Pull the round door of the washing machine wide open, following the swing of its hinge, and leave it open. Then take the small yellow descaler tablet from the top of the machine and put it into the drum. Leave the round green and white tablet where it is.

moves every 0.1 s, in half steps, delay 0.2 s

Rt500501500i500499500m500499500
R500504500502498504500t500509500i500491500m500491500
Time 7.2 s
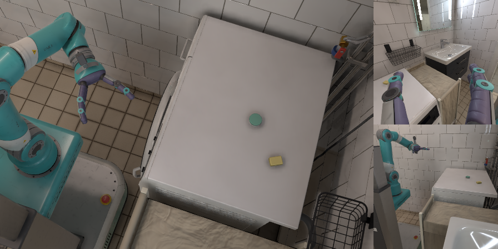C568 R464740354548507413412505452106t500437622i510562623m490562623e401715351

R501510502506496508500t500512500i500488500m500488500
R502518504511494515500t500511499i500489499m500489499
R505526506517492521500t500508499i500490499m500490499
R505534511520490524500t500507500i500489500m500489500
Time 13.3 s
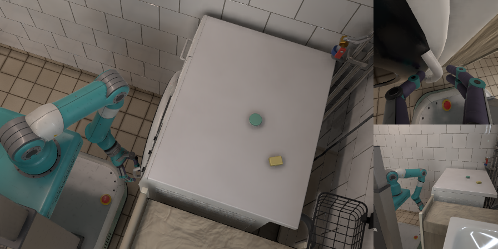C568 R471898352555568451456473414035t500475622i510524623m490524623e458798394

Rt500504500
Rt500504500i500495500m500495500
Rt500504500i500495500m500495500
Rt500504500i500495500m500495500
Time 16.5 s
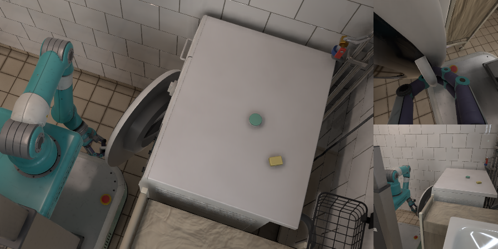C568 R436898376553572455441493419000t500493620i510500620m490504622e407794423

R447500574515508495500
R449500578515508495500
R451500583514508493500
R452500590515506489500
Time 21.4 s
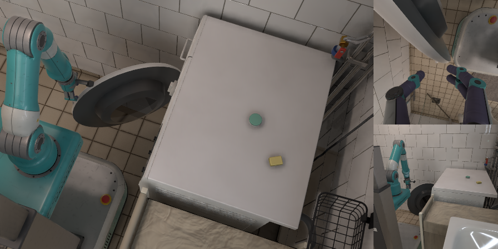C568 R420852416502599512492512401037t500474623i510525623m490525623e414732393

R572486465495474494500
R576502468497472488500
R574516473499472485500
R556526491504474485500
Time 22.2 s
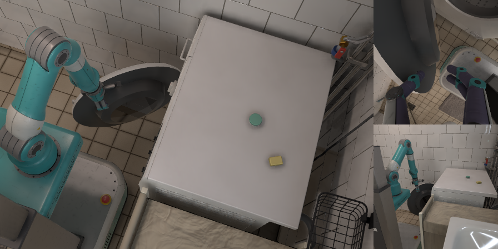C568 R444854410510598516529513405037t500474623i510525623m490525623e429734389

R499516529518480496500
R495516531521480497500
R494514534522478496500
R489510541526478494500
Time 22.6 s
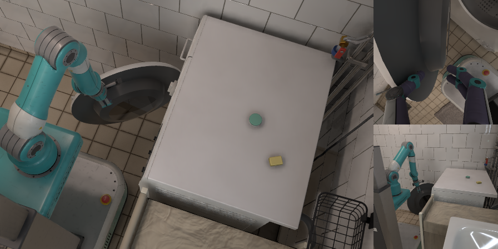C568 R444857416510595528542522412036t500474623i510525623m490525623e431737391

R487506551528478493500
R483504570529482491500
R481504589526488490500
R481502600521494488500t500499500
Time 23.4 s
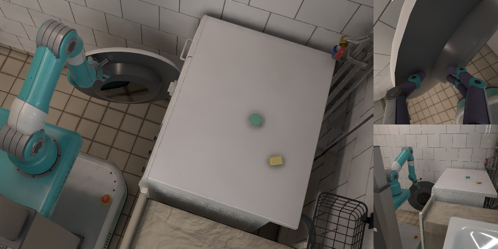C568 R438859450514579560562539433035t500475622i510525623m490525623e425749406

R503500552505502497500
R504500527
R503500510
hold
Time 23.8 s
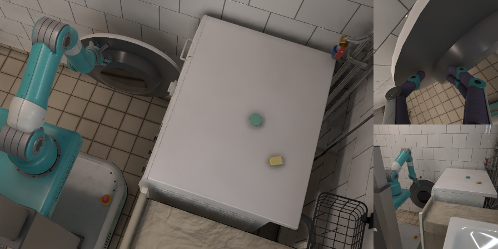C568 R439859462517576562562541433036t500475622i510525623m490525623e422753409

hold
R512486492497502499500t500496500i500503500m500503500
R527472483492504497500i500504500m500504500
R542454471485506496500
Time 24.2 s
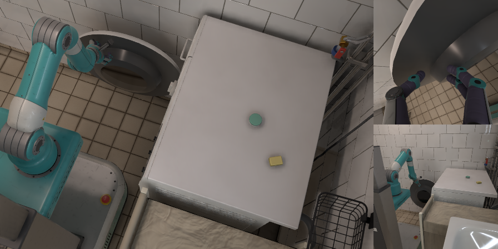C568 R439859462517576562562541433036t500475622i510525623m490525623e422753409

R552440464482506495500t500498500
R560430458482508495500
R562426455482508495500
R562424455483508497500
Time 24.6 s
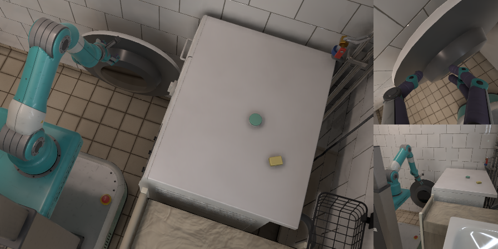C568 R450846454523582552560530426043t500471622i510528623m490528623e424741399

R564424454485508496500
R566424453485508496500
R565424451487506495500
R566424448489506496500
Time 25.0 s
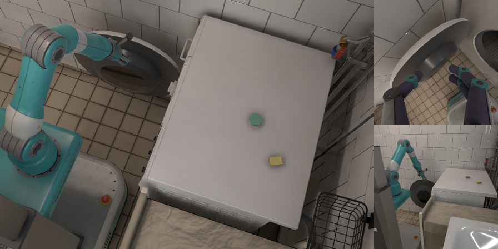C568 R463831444528587541556520419044t500470622i510529623m490529623e424730386

R566426448491506495500
R565428447491506495500
R564430445490506494500
R564434445492506493500
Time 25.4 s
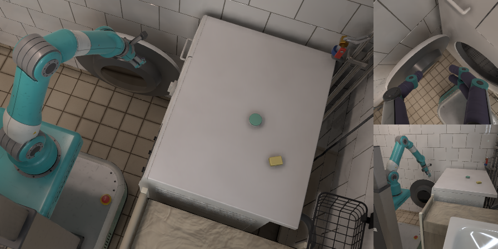C568 R477815433531589534553513416044t500470622i510529623m490529623e424724375

R565436442494506492500
R568442439494506492500
R572450437492506493500
R577462434492506493500
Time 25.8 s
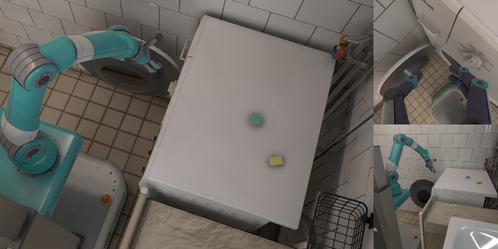C568 R489802422537588529551507414044t500470622i510529623m490529623e423722369

R578472432494506492500
R580478431496506491500
R582484430496506491500
R581490428495508489500
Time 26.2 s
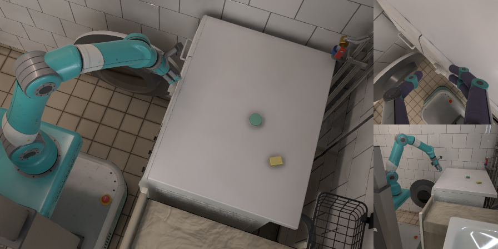C568 R507794405543587523547500412044t500470622i510529623m490529623e428722364

R581492428495508489500
R579492429497506488500
R578496427496506487500
R579496424495506485500
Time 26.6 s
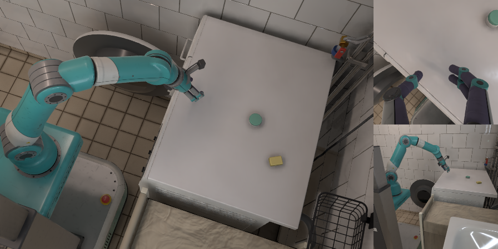C568 R524792390550585518542495410044t500470622i510529623m490529623e436726360

R577496425497506484500
R577498425497506484500
R576498423497506484500
R576498423498506481500
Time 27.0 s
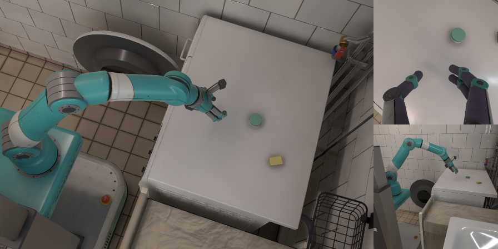C568 R541791373559580514538488408044t500470622i510529623m490529623e444731356

R576498422499506479500
R574498423498508477500
R571498422496508478500
R568498425498508477500
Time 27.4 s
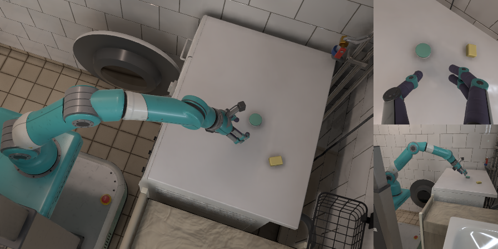C568 R557791357570571510531482407044t500470622i510529623m490529623e453738350

R563498432498508477500
R547498446498506481500
R531500463498504486500
R516500481
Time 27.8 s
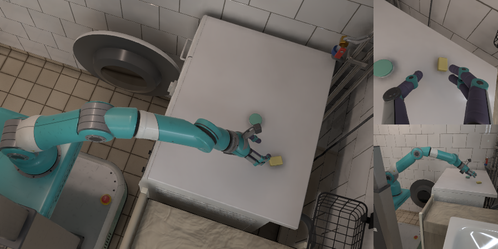C568 R569790343579561505524476406044t500470622i510529623m490529623e459745345

hold
hold
hold
hold
R510514502
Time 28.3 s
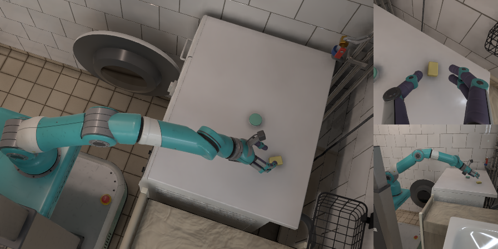C568 R572790339582557503522474406044t500470622i510529623m490529623e461748343

R521528503t500504499i500497500m500497500
R529538504500502500500t500502500i500498500m500498500
R529538504t500504500i500497500m500497500
R527536505t500500501i500499500m500499500
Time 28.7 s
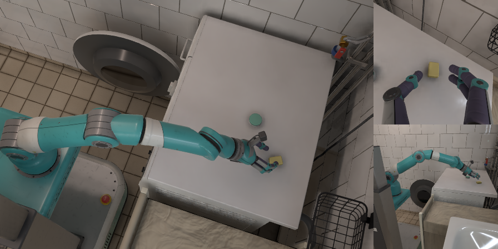C568 R575794340582557503522474406041t500472622i510528623m490528623e464754344

R523532502t500499500
R516524501
R512514501
hold
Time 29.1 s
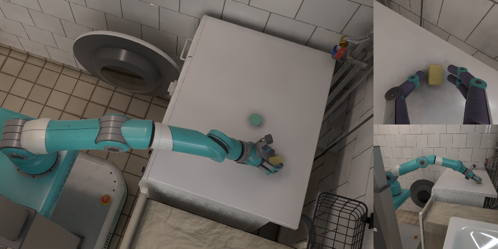C568 R580801340582557503521474406039t500473622i510526623m490526623e469763344

hold
hold
Rt500503501i500496500m500496500
Rt500504501i500495500m500495500
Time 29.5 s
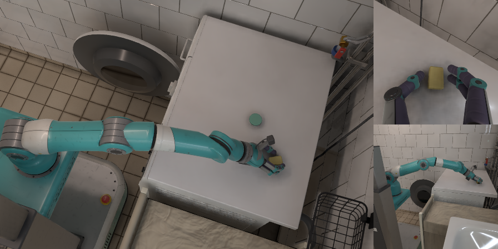C568 R581802340582557503521474406038t500474622i510526623m490526623e469764344

hold
Rt500505500i500495500m500495500
Rt500505500i500495500m500495500
Rt500505500i500495500
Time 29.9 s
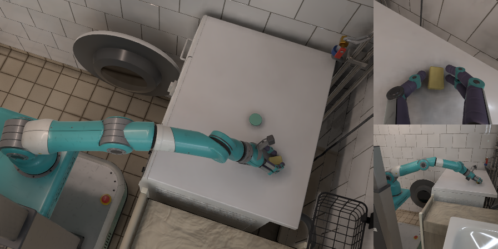C568 R581802341582557503521474406030t500477622i510522623m490522623e469764344

R500504500t500505500i500495500m500496500
Rt500501500i500495500m500501500
Rt500499500i500495500
Ri500495500
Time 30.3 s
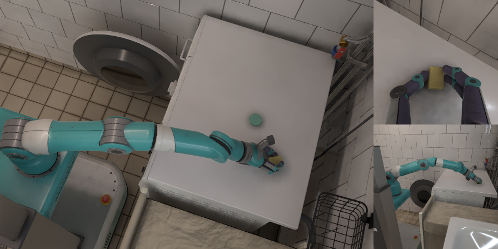C568 R581802341582557503521474406021t500482622i510516623m490519623e469765344

Ri500495500
Ri500495500
Ri500495500
Ri500495500
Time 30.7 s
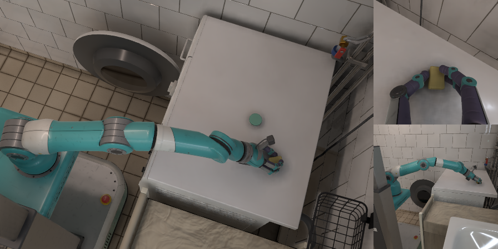C568 R581802341582557503521474406019t500482622i510511623m490520623e469765344

Ri500495500
Rt500501500i500499500m500499500
R500504500t500506498i500496498m500496499
Rt500511496i500493496m500492498
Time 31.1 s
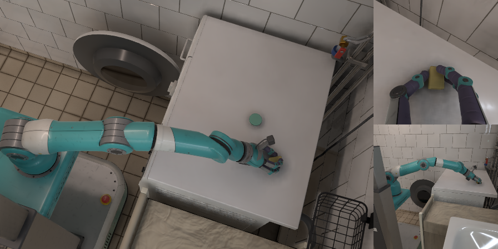C568 R581802340582557503521474406018t500481622i510507624m490520623e469765344

R500502500t500513495i500491495m500490497
R498490501501500497500
R495476503501498497500i500494498m500490497
R479468512504496503500t500506498i500502501m500491497
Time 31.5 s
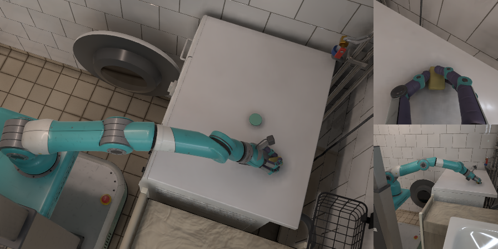C568 R581802340583556503521474406011t500485621i510502620m490519623e469764344

R462472523504494509500i500504503m500490497
R445476533503494512500
R434482538504492513500t500507498i500502501
R428486544507492514500t500508497i500499499m500489497
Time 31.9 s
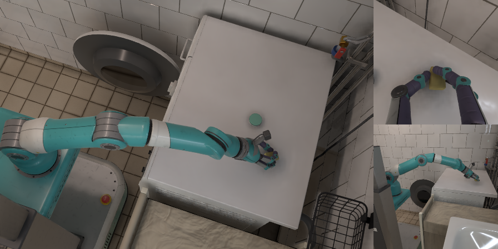C568 R574796345580560507525477406012t500485621i510503622m490520623e464752345

R426490544507492514500t500509496i500497498m500488496
R420494547506494513500t500510496i500497499
R419498548507494510500m500487496
R415498550508494507500
